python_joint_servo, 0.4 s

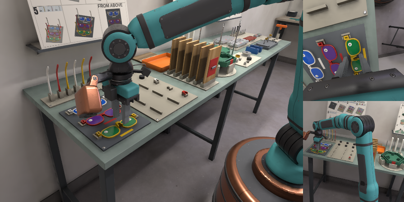R joints -11 14 99 0 66 -38, 761 134 802, 0 0 -100, -76 65 0, 33. Camera 668 658 1173, 0 -86 -51, -100 -4 6
arm.servo_j([-0.189, 0.245, 1.734, 0.000, 1.160, -0.671])
arm.gripper.move(0.033)

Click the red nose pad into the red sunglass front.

arm.servo_j([-0.091, 0.105, 1.891, 0.000, 1.146, -0.769])
